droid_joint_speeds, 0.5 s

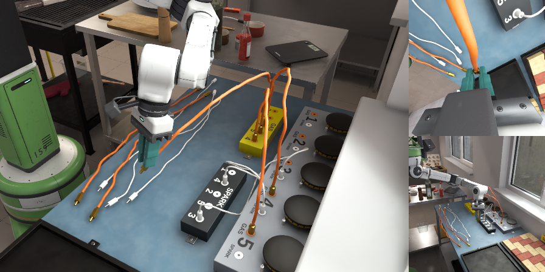R joints -26 69 93 92 -78 -79 -130, 744 -237 172, -9 -20 -98, 91 -42 1, 13. Torso joints 591. Base. Camera 1152 -726 721, -37 70 -61, 88 48 1

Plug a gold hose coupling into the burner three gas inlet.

[-0.13, 0.31, 0.22, 0.06, 0.29, -0.22, 0.13, 1.00, 0.002, 0.000, 0.000, 0.000]
